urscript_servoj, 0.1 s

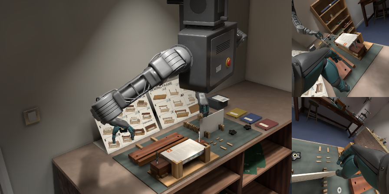R joints 23 83 -81 127 86 -50 -100, 148 -286 178, 4 -4 -100, -67 74 -5, 16, tips 15 31 124, 24 62 125, 6 62 125, -10 40 66. L joints 43 60 -75 99 103 -69 -99, 361 246 200, 0 0 -100, 58 81 0, 86, tips 15 4 124, 24 -97 125, 6 -97 125, -10 -40 66. Torso joints 756. Base. Camera -661 1316 1059, 57 -72 -39, -80 -60 -6
servoj([0.4081, 1.4523, -1.4165, 2.2180, 1.4938, -0.8742, -1.7433]) # right
rq_move(213) # right
set_thumb([0.015, 0.031, 0.124]) # right
set_index([0.024, 0.062, 0.125]) # right
set_middle([0.006, 0.062, 0.125]) # right
set_ring([-0.010, 0.040, 0.066]) # right
servoj([0.7585, 1.0465, -1.3136, 1.7269, 1.7918, -1.2109, -1.7338]) # left
rq_move(26) # left
set_thumb([0.015, 0.004, 0.124]) # left
set_index([0.024, -0.097, 0.125]) # left
set_middle([0.006, -0.097, 0.125]) # left
set_ring([-0.010, -0.040, 0.066]) # left
set_torso([0.756])
set_base([0.000, 0.000, 0.0000])

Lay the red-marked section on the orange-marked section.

servoj([0.4191, 1.4800, -1.4105, 2.1471, 1.5344, -1.0720, -2.1105]) # right
rq_move(214) # right
set_thumb([0.014, 0.032, 0.124]) # right
set_ring([-0.010, 0.040, 0.065]) # right
set_ring([-0.010, -0.040, 0.067]) # left
set_base([0.000, 0.000, -0.0001])
